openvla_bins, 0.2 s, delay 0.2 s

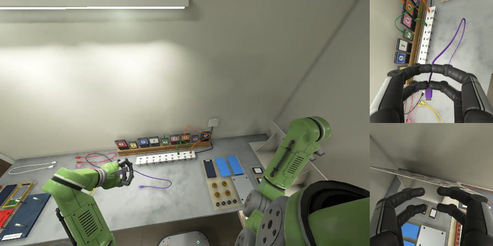R 537 116 570, 59 38 72, 40 63 -66, 21, tips 18 -19 130, 18 18 130, -18 18 131, -18 -18 130. L -258 225 572, 24 23 94, 27 92 -30, 0, tips 19 5 130, 18 -5 131, -18 -12 130, -18 3 130. Base. Camera 806, 0 -72 -69

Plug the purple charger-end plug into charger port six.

128 128 128 128 128 128 41 128 128 128 128 128 128 128 128 128 128 128 128 128 131 131 127 129 128 1 128 128 128 128 128 128 128 128 128 128 128 128 128 128 128
